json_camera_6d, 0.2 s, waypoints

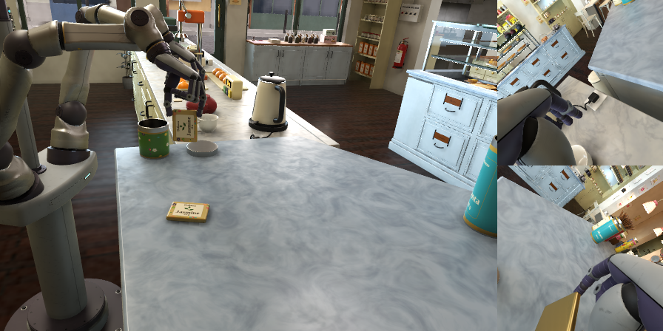R -170 -146 983, -2 99 13, 99 4 -11, 35, tips 14 9 137, 26 88 138, 6 33 89, -11 29 79. L -243 -313 1379, -7 90 43, -100 -5 -5, 106, tips 17 12 136, 28 -115 137, 6 -116 138, -18 -116 134. Camera 1473, 6 -90 -43
{"right": {"position": [-0.170, -0.146, 0.983], "rotation": [0.116, -0.122, 0.986, 0.993, 0.037, -0.112], "gripper": 0.035, "thumb": [0.014, 0.009, 0.137], "index": [0.026, 0.088, 0.138], "middle": [0.006, 0.033, 0.089], "ring": [-0.011, 0.029, 0.079]}, "left": {"position": [-0.243, -0.313, 1.379], "rotation": [0.028, 0.435, -0.900, -0.997, -0.047, -0.054], "gripper": 0.106, "thumb": [0.017, 0.012, 0.136], "index": [0.028, -0.115, 0.137], "middle": [0.006, -0.116, 0.138], "ring": [-0.018, -0.116, 0.134]}}

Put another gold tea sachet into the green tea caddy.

{"right": {"position": [-0.208, -0.182, 1.005], "rotation": [0.249, -0.152, 0.957, 0.965, 0.120, -0.232], "gripper": 0.019, "thumb": [0.014, 0.013, 0.137], "index": [0.026, 0.085, 0.138], "middle": [0.005, 0.033, 0.089], "ring": [-0.011, 0.029, 0.079]}, "left": {"position": [-0.243, -0.313, 1.379], "rotation": [0.028, 0.435, -0.900, -0.998, -0.046, -0.054], "gripper": 0.106, "thumb": [0.017, 0.011, 0.136], "index": [0.028, -0.114, 0.137], "middle": [0.005, -0.116, 0.138], "ring": [-0.018, -0.116, 0.134]}}
